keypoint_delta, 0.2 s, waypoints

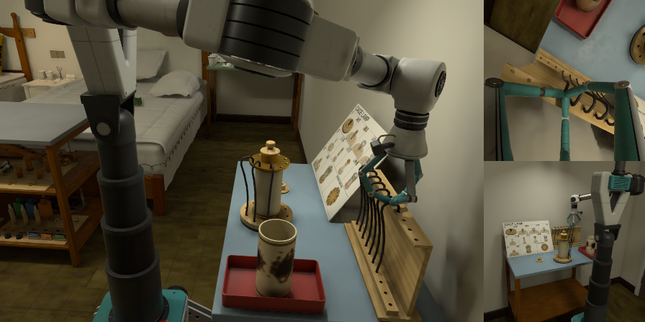R 333 414 645, 0 100 0, 4 0 100, 0, tips 0 -6 163, 4 5 166, -5 5 165. Base. Camera 601, 1 42 91, 100 -2 0

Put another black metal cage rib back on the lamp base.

R500490499499501480501501521t500518488i478484481m523486481 B499500500
